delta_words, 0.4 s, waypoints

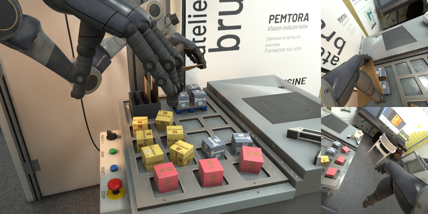R -48 117 287, 0 100 0, 100 0 -4, 96, tips 15 -12 123, 21 106 124, 4 106 125, -13 107 122, -28 104 102. L 94 279 860, 10 97 -20, -88 0 -47, 96, tips 15 16 120, 21 -115 119, 4 -112 121, -13 -113 118, -28 -107 101. Base. Camera 1157, -1 44 90, 100 2 0

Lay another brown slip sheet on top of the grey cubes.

R right 0 tipaway 0 L right 14 down 56 near 2 tipaway 14 cw 15 tipleft 5t499496501i500508504m500502501r500501501l500500500 B500500500
